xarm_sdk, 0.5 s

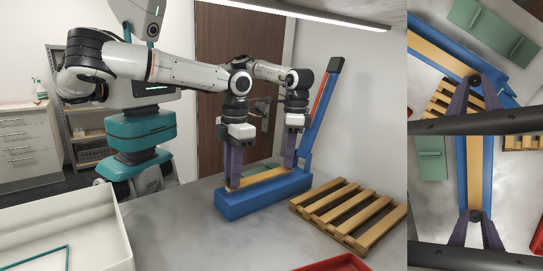R 517 -70 106, 0 0 -100, 84 -54 0, 25. L 608 134 106, 0 0 -100, -29 96 0, 26. Base. Camera 759 -511 398, -58 75 -31, 79 61 -1
right.set_servo_cartesian([516.7, -70.2, 106.2, 179.9, 0.0, 57.1])
right.set_gripper_position(168)
left.set_servo_cartesian([608.1, 133.8, 106.4, -179.9, 0.0, -163.1])
left.set_gripper_position(170)
base.move(0.0, 0.0, 0.0)

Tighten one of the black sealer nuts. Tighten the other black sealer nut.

right.set_servo_cartesian([515.8, -71.3, 104.8, 180.0, 0.0, 73.8])
right.set_gripper_position(241)
left.set_servo_cartesian([608.0, 133.9, 105.1, -180.0, 0.0, -145.9])
left.set_gripper_position(236)
base.move(-0.1, 0.0, 0.0)
